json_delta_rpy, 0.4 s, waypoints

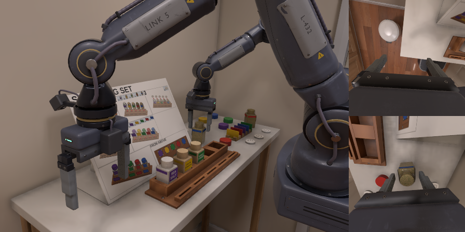R 516 -110 71, 0 0 -100, 99 12 0, 66. L 398 515 158, 0 0 -100, 0 -100 0, 110. Base. Camera 59 808 427, 51 -81 -29, -84 -54 3

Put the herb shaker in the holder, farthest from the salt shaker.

{"right": {"position": {"x": -0.4, "y": 0.2, "z": -16.7}, "rotation": {"roll": 0.1, "pitch": -0.2, "yaw": -0.5}}, "left": {"position": {"x": -0.4, "y": -0.3, "z": 0.3}, "rotation": {"roll": 0.0, "pitch": -0.1, "yaw": 0.0}}, "base": {"forward": -0.1, "left": 0.0, "turn_left": 0.0}}
